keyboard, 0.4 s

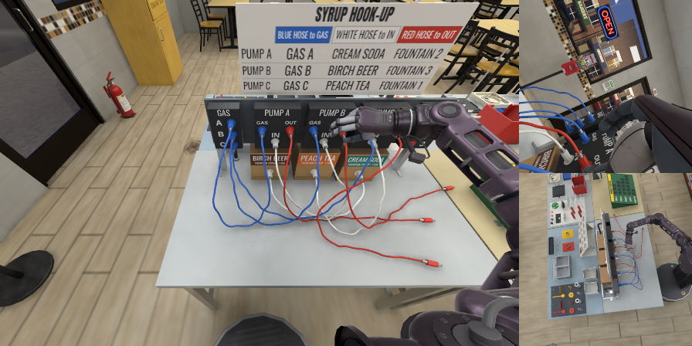R 212 326 416, -52 74 43, -84 -54 -8, 44, tips 12 11 105, 20 67 105, 5 67 106, -8 33 55, -18 33 50. Base. Head -9 49. Camera 664, 0 75 66, 100 0 0

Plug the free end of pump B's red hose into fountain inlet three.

> d1 B -13 -88 0.1
